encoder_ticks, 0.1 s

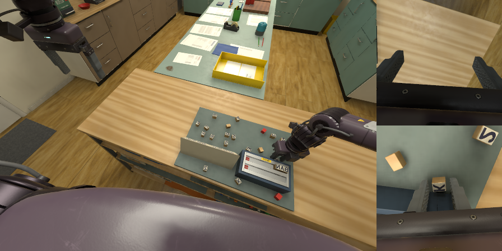R joints 94 63 -122 101 -62 -3 -57, 431 -341 43, -1 0 -100, 5 -100 0, 33. L joints -9 140 13 101 -76 47 117, 433 397 397, 0 0 -100, 0 100 0, 110. Torso joints 823. Base. Camera 125 13 662, 55 10 -83, 19 -98 0
3114,2766,665,3196,1343,2009,1404,33,1940,3636,2190,3192,1179,2586,3374,110,823,0,0,2048

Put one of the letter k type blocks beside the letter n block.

3108,2762,665,3191,1348,2009,1404,12,1941,3636,2190,3191,1179,2586,3374,110,823,0,0,2048
